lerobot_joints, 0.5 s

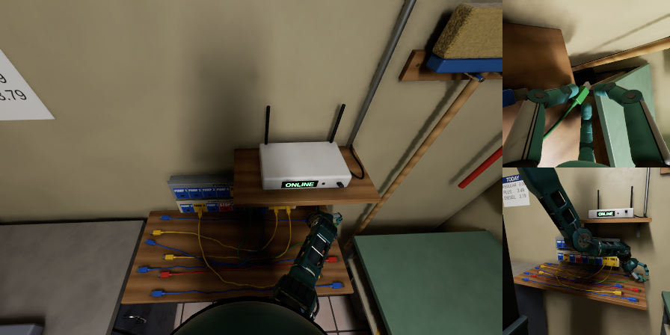R joints 35 24 57 22 -45 67, 541 -355 918, 28 -69 -66, -66 -64 39, 30, tips 0 -23 153, 20 12 153, -20 12 152. Torso joints 834. Base. Camera 111 -3 1732, 68 -2 -73, -3 -100 0
{"j1.pos": 34.5, "j2.pos": 23.7, "j3.pos": 57.5, "j4.pos": 21.9, "j5.pos": -45.3, "j6.pos": 66.5, "grip.pos": 20, "thumb_x.pos": 0.0, "thumb_y.pos": -23.2, "thumb_z.pos": 152.5, "index_x.pos": 20.0, "index_y.pos": 11.5, "index_z.pos": 152.8, "middle_x.pos": -20.5, "middle_y.pos": 11.8, "middle_z.pos": 152.4, "t1.pos": 833.6, "forward.pos": 0.0, "left.pos": 0.0, "turn_left.pos": 0.0}

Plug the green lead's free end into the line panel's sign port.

{"j1.pos": 34.7, "j2.pos": 24.6, "j3.pos": 54.0, "j4.pos": 23.3, "j5.pos": -43.0, "j6.pos": 64.7, "grip.pos": 12, "thumb_x.pos": 0.0, "thumb_y.pos": -16.2, "thumb_z.pos": 152.4, "index_x.pos": 13.9, "index_y.pos": 7.9, "index_z.pos": 152.9, "middle_x.pos": -16.3, "middle_y.pos": 9.7, "middle_z.pos": 152.4, "t1.pos": 833.5, "forward.pos": 0.1, "left.pos": 0.0, "turn_left.pos": 0.0}
